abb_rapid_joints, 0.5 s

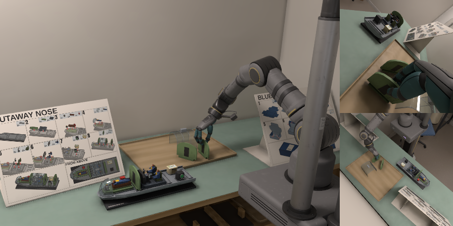R joints -12 50 -18 81 59 64 -121, 534 98 65, 0 0 -100, 7 100 0, 7, tips 12 29 105, 17 48 106, 3 49 105. Torso joints 578. Base. Camera -670 864 710, 84 -42 -34, -44 -90 2
MoveAbsJ [-11.8,50.4,-18.4,80.9,59.4,64.2,-120.5], vmax, fine, tool0;
g_MoveTo 6.8;
Set_thumb [12.3,29.1,104.7];
Set_index [17.3,48.3,105.7];
Set_middle [3.4,48.6,105.4];
Set_torso [577.6];
Set_base [0.0,0.0,0.0];

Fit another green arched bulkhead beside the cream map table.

MoveAbsJ [-11.9,50.4,-18.4,80.9,59.4,64.2,-120.4], vmax, fine, tool0;
g_MoveTo 0.0;
Set_thumb [14.2,45.5,99.5];
Set_index [16.5,37.2,102.4];
Set_middle [3.3,42.4,103.1];
Set_base [0.0,0.1,0.0];
